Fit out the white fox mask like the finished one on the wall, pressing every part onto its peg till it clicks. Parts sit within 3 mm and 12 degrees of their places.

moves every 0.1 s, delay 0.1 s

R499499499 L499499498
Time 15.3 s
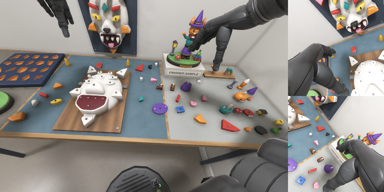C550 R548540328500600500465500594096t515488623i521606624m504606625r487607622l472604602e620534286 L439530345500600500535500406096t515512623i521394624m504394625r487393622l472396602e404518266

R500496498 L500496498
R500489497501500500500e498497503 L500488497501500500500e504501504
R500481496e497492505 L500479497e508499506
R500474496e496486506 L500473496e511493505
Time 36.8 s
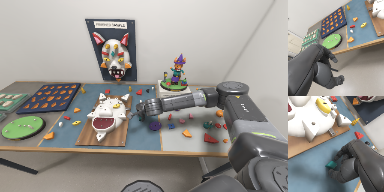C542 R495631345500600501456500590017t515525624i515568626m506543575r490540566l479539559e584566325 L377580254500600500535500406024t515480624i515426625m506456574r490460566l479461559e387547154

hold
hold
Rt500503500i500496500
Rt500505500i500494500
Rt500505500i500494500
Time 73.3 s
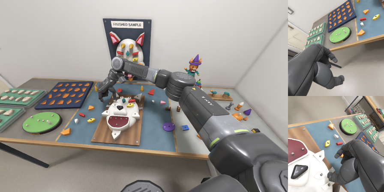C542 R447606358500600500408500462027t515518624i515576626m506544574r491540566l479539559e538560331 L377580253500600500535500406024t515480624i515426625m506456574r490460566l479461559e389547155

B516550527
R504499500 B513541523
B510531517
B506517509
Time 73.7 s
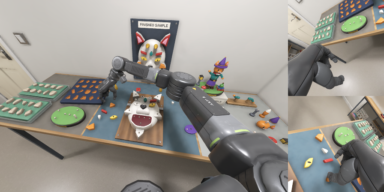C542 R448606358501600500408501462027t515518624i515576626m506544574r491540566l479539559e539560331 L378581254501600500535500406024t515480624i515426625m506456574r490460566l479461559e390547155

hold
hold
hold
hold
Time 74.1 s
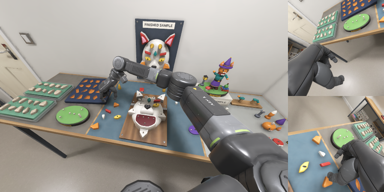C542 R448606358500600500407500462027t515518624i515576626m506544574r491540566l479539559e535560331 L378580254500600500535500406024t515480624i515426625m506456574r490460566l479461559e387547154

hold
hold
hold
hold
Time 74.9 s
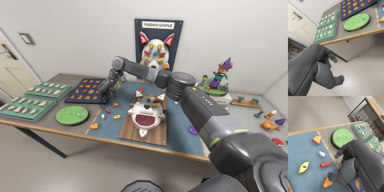C542 R447606358500600500407500462027t515518624i515576626m506544574r491540566l479539559e535560331 L377580254500600500535500406024t515480624i515426625m506456574r490460566l479461559e387547154

R504515520500520500500
R507523527500527500500
R506524527500528501500
R505526524500523501500
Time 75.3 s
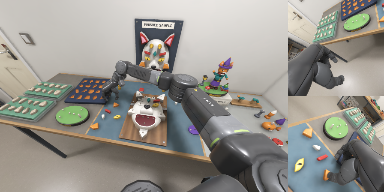C542 R449613366500600500401500488027t515518624i515576626m506544574r491540566l479539559e538563332 L377580254500600500535500406024t515480624i515426625m506456574r490460566l479461559e388547154

R504525519500516500500
R502516511
hold
R501500500501500501500
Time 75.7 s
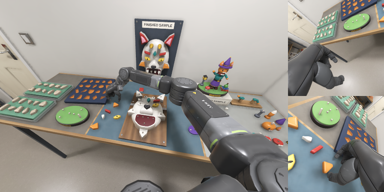C542 R450621372500600499400500507027t515518624i515576626m506544574r491540566l479539559e538566331 L377580254500600500535500406024t515480624i515426625m506456574r490460566l479461559e388547154

hold
hold
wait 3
R500498500
hold
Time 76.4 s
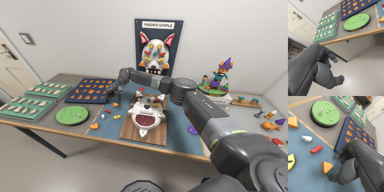C542 R450621372500600500400500507027t515518624i515576626m506544574r491540566l479539559e539567331 L377580254500600500535500406024t515480624i515426625m506456574r490460566l479461559e388547154

hold
hold
R502510501500501500500e498501500
R502520501500503500500
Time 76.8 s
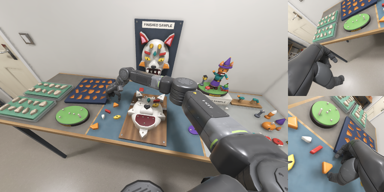C542 R450621372500600500400500507027t515518624i515576626m506544574r491540566l479539559e539567331 L377580254500600500535500406024t515480624i515426625m506456574r490460566l479461559e388547154

R502524501
R501521500
R501516500
R501511500500500500500
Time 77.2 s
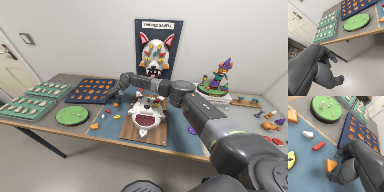C542 R450629373500600500400500510027t515518624i515576626m506544574r491540566l479539559e538570330 L377581254500600500535500406024t515480624i515426625m506456574r490460566l479461559e388547154

hold
R501502500
hold
Rt500505500i500493499
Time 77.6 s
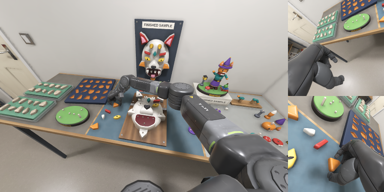C542 R450632373500600500400500510027t515518624i515576626m506544574r491540566l479539559e537572330 L377581254500600500535500406024t515480624i515426625m506456574r490460566l479461559e388547154

hold
Rt500505500
Rt500504500i500496500
Rt500501500i500499500
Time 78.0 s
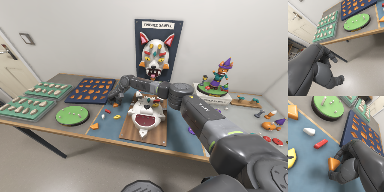C542 R450632373500600500400500510020t515522624i515570625m506544574r491540566l479539559e537572330 L377581254500600500535500406024t515480624i515426625m506456574r490460566l479461559e388547154

Rt500504499i500495499m500500499r500500499l500500499
Rt500506499i501494499m500500497r500500497l500500497
Rt500508499i501493499
Ri501493499m500500497r500500497
Ri500492499m500500497r500500497l501501498
Rm500500497l501501498
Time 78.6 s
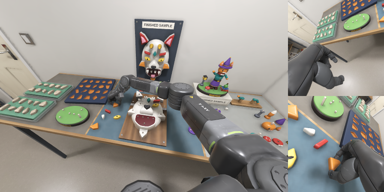C542 R450632373500600500400500510018t515523624i516569625m506544571r491540563l479539557e537572330 L377581254500600500535500406024t515480624i515426625m506456574r490460566l479461559e388547154

Rt501508498i501492498m500500497r500500497l500501498
Ri501492498m500500497r499500497l500500498
R501497500t501509498m500500497l500500498
R501486500m500500497r500501498l500501498
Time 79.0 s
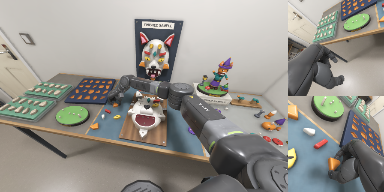C542 R450632373500600500400500510018t515523624i515569625m506544567r491540559l479540554e537572330 L377581254500600500535500406024t515480624i515426625m506456574r490460566l479461559e388547154

R502473499i501491498l500501498
R507464494500498500500m500501498r500501499
R514464486500496500500e524479506
R526471471500493500500t500510498m500501499r499501499
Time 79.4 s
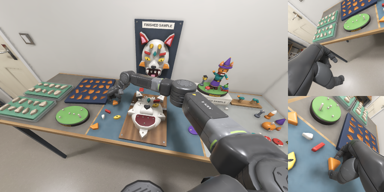C542 R451624372500600500400500509018t515523624i515569625m506544564r490541557l478541552e540568331 L377581254500600500535500406024t515480624i515426625m506456574r490460566l479461559e388547154

R536480459500491500500
R543489450499490500500i501490498r500501499
R545491448499490500500r500502499e554494494
R546493447499489500500e554493490
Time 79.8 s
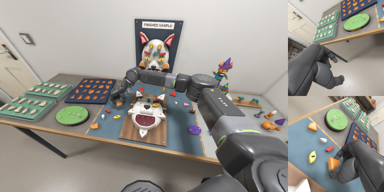C542 R463615358500600501400500498019t515523624i515569625m506545563r490542557l478541551e559563332 L377580254500600500535500406024t515480624i515426625m506456574r490460566l479461559e387547154

R545493448499489500500
R545493448499489500500
R543494450499490499500
R541494453499491499500
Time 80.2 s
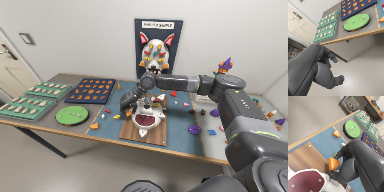C542 R480612337500600501401500484019t515523624i515569625m506545563r490543556l478541551e580560327 L377580254500600500535500406024t515480624i515426625m506456574r490460566l479461559e387547154

R536495459499493500500e535495481
R530496466499495500500e528493483
R524497473e522496485
R514498484
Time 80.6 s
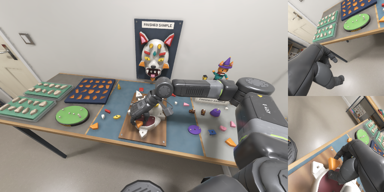C542 R495610320500600501403500474019t515523624i515569625m506545563r490543556l478541551e594559320 L377580254500600500535500406024t515480624i515426625m506456574r490460566l479461559e387547154

R506499494499499500500
hold
hold
hold
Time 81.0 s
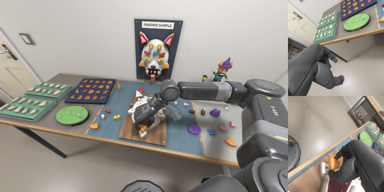C542 R499609316500600501404500473019t515523624i515569625m506545563r490543556l478541551e598558317 L377580254500600500535500406024t515480624i515426625m506456574r490460566l479461559e387547154

hold
hold
R500500502
hold
hold
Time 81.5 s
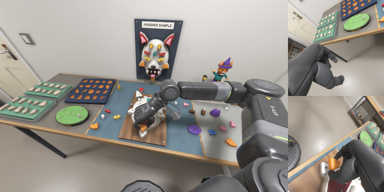C542 R499610316500600500404500473019t515523624i515569625m506545563r490543556l478541551e598559317 L377580254500600500535500406024t515480624i515426625m506456574r490460566l479461559e387547154

hold
R501511500500500501500
R502520500501500502500
R502523500
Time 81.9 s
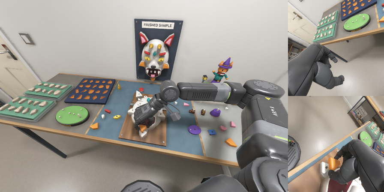C542 R499612316499600500404499473019t515523624i515569625m506545563r490543556l478541551e598559317 L377580254500600500535500406024t515480624i515426625m506456574r490460566l479461559e387547154

R501517501
R500512501
R500508501
R500505501
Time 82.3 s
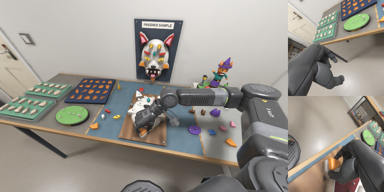C542 R499619316498600501404499473019t515523624i515569625m506545563r490543556l478541551e599562316 L377580254500600500535500406024t515480624i515426625m506456574r490460566l479461559e387547154

R500504501
R501504501
R501505501
hold
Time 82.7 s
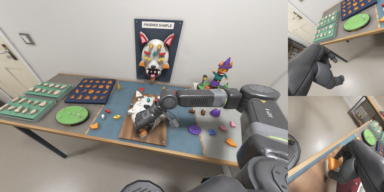C542 R499621316498600501404499473019t515523624i515569625m506545563r490543556l478541551e598563316 L377580254500600500535500406024t515480624i515426625m506456574r490460566l479461559e387547154

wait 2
R500500501t500505499i501495499
R500499501t501500500i500499500
Rt500499500i500501500
Rt500498500i500502500
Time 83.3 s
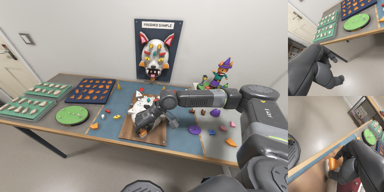C542 R499621316498600501404499473020t515522624i515570626m506545563r490543556l478541551e598563316 L377580254500600500535500406024t515480624i515426625m506456574r490460566l479461559e387547154

Rt500498500i500502500
Rt500497500i500503500
Rt500495500i500506500m500499504r500498503l500499502
Rt500496500m500498507r500497504l500498505
Rm500498508r500498506
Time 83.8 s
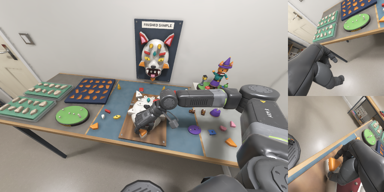C542 R499621316498600501404499473027t515518624i515575626m506544565r490542557l478541552e598563316 L377580254500600500535500406024t515480624i515426625m506456574r490460566l479461559e387547154

Rm500500506
Rm500501504l501500502
R501499501m500501503r500500502
R501495501r500500502l500500502
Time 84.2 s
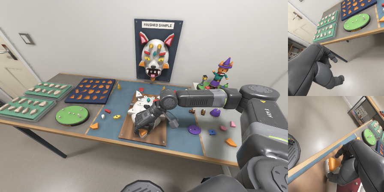C542 R499621316498600501404499473029t515516624i515577625m506543573r490541562l478539557e598563316 L377580254500600500535500406024t515480624i515426625m506456574r490460566l479461559e387547154

R500491501t500503500i500497500r500500503l500500503
R499489501t500505500i500495500
R497489502499500499500i500495500r500500502
R497492503t500504500i500494500
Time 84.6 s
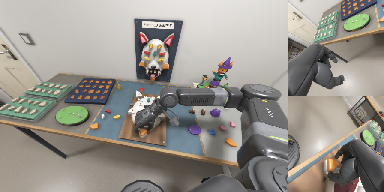C542 R499618316498600501404499473025t515520624i515574626m506544574r490540565l478539560e598563316 L377580254500600500535500406024t515480624i515426625m506456574r490460566l479461559e387547154

R497496503499500499500t500504500i500494500
R498500502499500499500t500504500i500494500
R499500501t500504500i500494500
Rt500504500i500494500
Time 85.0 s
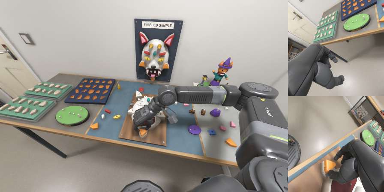C542 R497616316500600500404500473017t515524624i515568626m506544574r490540566l478539560e597562318 L377580254500600500535500406024t515480624i515426625m506456574r490460566l479461559e387547154

Rt500504500i500494500
R501501501t500504500i501494500
Rt500504500i501494500
R500502501t500505500i501494500
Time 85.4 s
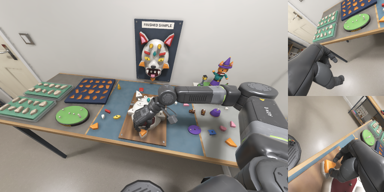C542 R498616316500600500404500473009t515528624i516560626m506544574r490540566l478539560e597562318 L377580254500600500535500406024t515480624i515426625m506456574r490460566l479461559e387547154

R500502501t500505500i501494500
R500503501t500505500i501494500
R501503501t500505500i500494499
R501505500t500505500i500496499
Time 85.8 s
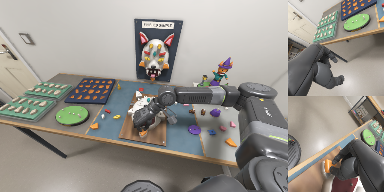C542 R497617317500600500404500473000t515534625i517554626m506544574r490540566l478539560e597562318 L377580254500600500535500406024t515480624i515426625m506456574r490460566l479461559e387547154

R501509500t500506500e500500500
R500512501t500507499
R500514501t500509499
R500515501t501507498i501497499l501500499
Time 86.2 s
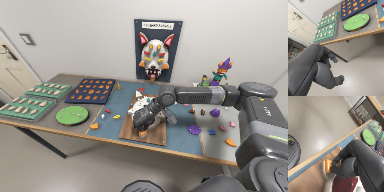C542 R497618317500600501404500473000t515535625i517551625m506544574r490540566l478539560e596562319 L377580254500600500535500406024t515480624i515426625m506456574r490460566l479461559e387547155

Rt501512497i501492498m500500498r500500498l501500498
Rt501515495i502489496m500500497r500500497l501500497
Rm500500497
Rm500500497r500500497l501500497
